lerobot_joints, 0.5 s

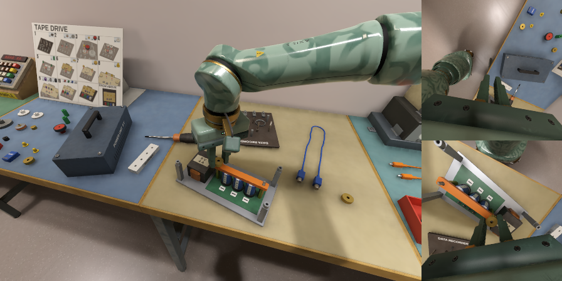R joints 125 13 -109 96 -96 89 -152, 491 -18 922, 0 1 -100, -38 92 1, 24. L joints 152 63 -107 101 -123 147 -110, 440 361 1124, 0 0 -100, 100 0 0, 12. Torso joints 217. Base. Head 0 43. Camera 204 0 1255, 73 0 -68, 0 -100 0
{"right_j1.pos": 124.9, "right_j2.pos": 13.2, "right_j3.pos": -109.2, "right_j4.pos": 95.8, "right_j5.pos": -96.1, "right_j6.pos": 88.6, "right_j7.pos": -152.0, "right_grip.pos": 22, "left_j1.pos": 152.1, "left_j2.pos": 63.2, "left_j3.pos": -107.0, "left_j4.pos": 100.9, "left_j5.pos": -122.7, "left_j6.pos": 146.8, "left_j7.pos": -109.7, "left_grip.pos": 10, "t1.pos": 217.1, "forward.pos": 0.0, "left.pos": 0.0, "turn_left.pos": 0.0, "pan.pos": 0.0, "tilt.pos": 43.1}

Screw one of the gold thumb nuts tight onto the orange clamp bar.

{"right_j1.pos": 124.7, "right_j2.pos": 13.5, "right_j3.pos": -108.8, "right_j4.pos": 96.1, "right_j5.pos": -96.6, "right_j6.pos": 88.9, "right_j7.pos": -139.4, "right_grip.pos": 16, "left_j1.pos": 152.2, "left_j2.pos": 63.2, "left_j3.pos": -106.9, "left_j4.pos": 101.0, "left_j5.pos": -122.7, "left_j6.pos": 146.9, "left_j7.pos": -109.6, "left_grip.pos": 10, "t1.pos": 217.1, "forward.pos": 0.0, "left.pos": 0.0, "turn_left.pos": 0.0, "pan.pos": 0.0, "tilt.pos": 43.1}
